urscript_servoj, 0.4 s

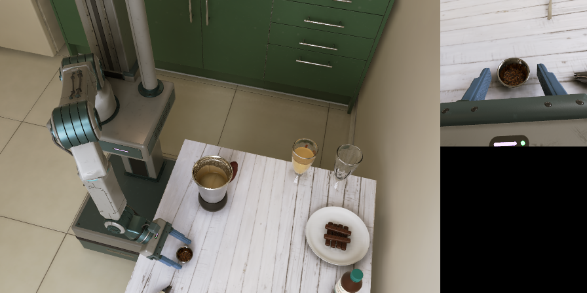R joints -30 59 4 115 121 49 5, 419 413 28, 3 82 -58, 100 -4 0, 72. Torso joints 546. Camera 862 646 1259, -57 -15 -81, -26 97 0
servoj([-0.5236, 1.0267, 0.0656, 2.0043, 2.1141, 0.8470, 0.0815])
rq_move(87)
set_torso([0.546])

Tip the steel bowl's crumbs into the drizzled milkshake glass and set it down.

servoj([-0.5334, 1.0451, 0.0697, 1.9867, 2.1303, 0.8432, 0.0747])
